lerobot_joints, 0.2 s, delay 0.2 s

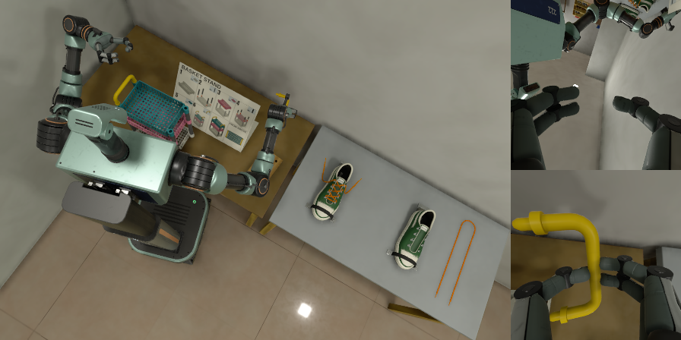R joints 11 37 90 25 -68 97, 593 -492 152, 55 -19 -82, -14 -98 13, 8, tips 0 -15 127, 12 11 130, -12 11 130. L joints 33 25 97 133 -99 -123, 437 150 527, -35 -93 11, 89 -36 -28, 40, tips 0 29 129, 12 -28 130, -12 -28 131. Torso joints 722. Base. Camera -190 -392 1607, 29 -2 -96, 24 -97 9
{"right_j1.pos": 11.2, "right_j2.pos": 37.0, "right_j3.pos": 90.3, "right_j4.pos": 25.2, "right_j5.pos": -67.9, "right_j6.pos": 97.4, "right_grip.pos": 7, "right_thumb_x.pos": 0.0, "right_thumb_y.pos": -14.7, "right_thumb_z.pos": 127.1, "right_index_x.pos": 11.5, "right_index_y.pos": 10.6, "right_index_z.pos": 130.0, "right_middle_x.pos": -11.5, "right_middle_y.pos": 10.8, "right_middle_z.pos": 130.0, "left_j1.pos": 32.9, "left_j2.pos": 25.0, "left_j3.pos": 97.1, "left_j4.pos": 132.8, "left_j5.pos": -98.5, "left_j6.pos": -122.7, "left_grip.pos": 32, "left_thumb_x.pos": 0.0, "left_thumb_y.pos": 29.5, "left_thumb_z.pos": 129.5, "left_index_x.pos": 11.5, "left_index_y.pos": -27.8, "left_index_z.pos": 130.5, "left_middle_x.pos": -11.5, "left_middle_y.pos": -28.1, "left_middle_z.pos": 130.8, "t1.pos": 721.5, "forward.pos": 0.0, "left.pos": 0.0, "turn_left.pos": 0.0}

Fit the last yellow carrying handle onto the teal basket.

{"right_j1.pos": 8.1, "right_j2.pos": 42.1, "right_j3.pos": 95.2, "right_j4.pos": 34.4, "right_j5.pos": -55.9, "right_j6.pos": 87.6, "right_grip.pos": 0, "right_thumb_x.pos": 0.0, "right_thumb_y.pos": 0.2, "right_thumb_z.pos": 118.7, "right_index_x.pos": 11.5, "right_index_y.pos": -3.7, "right_index_z.pos": 121.6, "right_middle_x.pos": -11.5, "right_middle_y.pos": -3.5, "right_middle_z.pos": 121.6, "left_j1.pos": 32.9, "left_j2.pos": 25.0, "left_j3.pos": 97.1, "left_j4.pos": 132.7, "left_j5.pos": -98.5, "left_j6.pos": -122.7, "left_grip.pos": 32, "left_thumb_x.pos": 0.0, "left_thumb_y.pos": 29.6, "left_thumb_z.pos": 129.5, "left_index_x.pos": 11.5, "left_index_y.pos": -27.9, "left_index_z.pos": 130.4, "left_middle_x.pos": -11.5, "left_middle_y.pos": -28.2, "left_middle_z.pos": 130.7, "t1.pos": 721.6, "forward.pos": 0.0, "left.pos": 0.1, "turn_left.pos": 0.0}
